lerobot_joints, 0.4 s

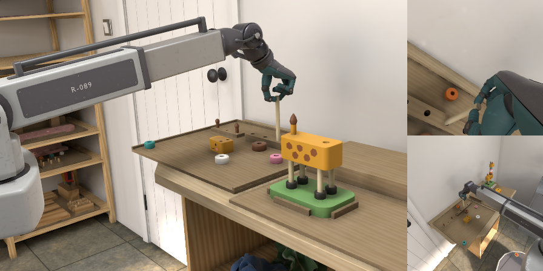R joints -10 97 200 -3 -60 5, 825 140 145, 0 0 -100, 100 9 0, 0, tips 18 36 104, 19 58 104, 7 31 74, -8 28 68, -17 30 59. Torso joints 623. Base. Camera 102 -1016 447, 37 89 -27, 91 -40 -6
{"j1.pos": -9.7, "j2.pos": 97.0, "j3.pos": 200.2, "j4.pos": -3.0, "j5.pos": -60.1, "j6.pos": 5.0, "grip.pos": 0, "thumb_x.pos": 18.0, "thumb_y.pos": 36.2, "thumb_z.pos": 103.8, "index_x.pos": 19.4, "index_y.pos": 58.4, "index_z.pos": 103.9, "middle_x.pos": 6.6, "middle_y.pos": 31.2, "middle_z.pos": 73.6, "ring_x.pos": -8.2, "ring_y.pos": 28.4, "ring_z.pos": 67.7, "little_x.pos": -16.6, "little_y.pos": 30.3, "little_z.pos": 58.5, "t1.pos": 622.6, "forward.pos": 0.0, "left.pos": 0.0, "turn_left.pos": 0.0}

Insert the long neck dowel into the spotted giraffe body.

{"j1.pos": -5.2, "j2.pos": 102.2, "j3.pos": 181.6, "j4.pos": -2.1, "j5.pos": -65.2, "j6.pos": 3.4, "grip.pos": 0, "thumb_x.pos": 18.3, "thumb_y.pos": 38.9, "thumb_z.pos": 101.7, "index_x.pos": 20.1, "index_y.pos": 53.2, "index_z.pos": 101.3, "middle_x.pos": 6.6, "middle_y.pos": 31.9, "middle_z.pos": 70.5, "ring_x.pos": -8.2, "ring_y.pos": 28.5, "ring_z.pos": 63.5, "little_x.pos": -16.4, "little_y.pos": 31.1, "little_z.pos": 57.0, "t1.pos": 622.6, "forward.pos": -0.1, "left.pos": -0.1, "turn_left.pos": 0.0}
